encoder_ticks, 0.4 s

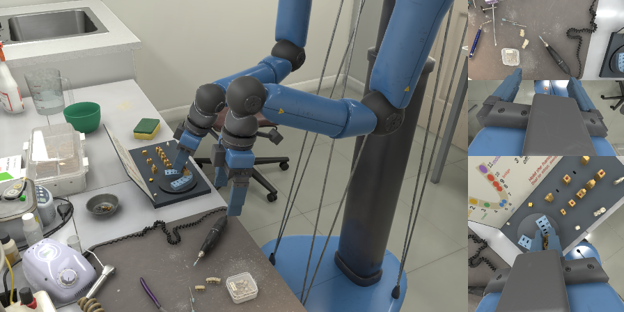R joints -21 -2 93 -21 -78 59, 481 -149 63, 35 -25 -91, -60 -80 -1, 14. L joints -8 4 109 0 -102 -3, 482 157 164, 17 -3 -98, -19 -98 0, 94. Torso joints 754. Base. Camera 795 811 716, -38 -76 -53, -89 45 -1
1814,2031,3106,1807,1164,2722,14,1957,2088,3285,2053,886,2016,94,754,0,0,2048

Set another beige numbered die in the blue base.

1815,2030,3093,1807,1177,2727,9,1957,2089,3284,2053,885,2016,94,753,0,0,2048
